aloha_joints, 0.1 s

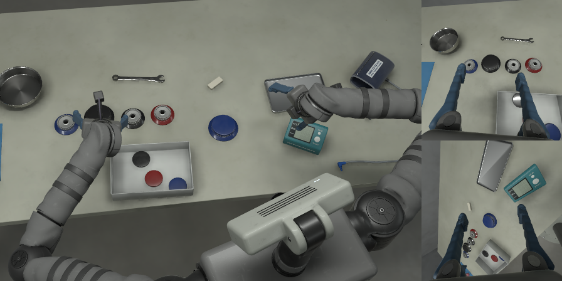R joints 88 70 -87 137 -150 100 -69, 476 -299 1003, 50 -7 -87, -84 -30 -46, 124. L joints 60 46 -63 107 -162 82 8, 668 201 959, 67 -13 -73, -37 -91 -18, 124. Camera -192 329 2394, 41 -24 -88, -41 -91 5
[1.049, 0.799, -1.092, 1.866, -2.828, 1.429, 0.132, 1.00, 1.535, 1.227, -1.522, 2.392, -2.615, 1.750, -1.202, 1.00]

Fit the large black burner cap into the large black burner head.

done
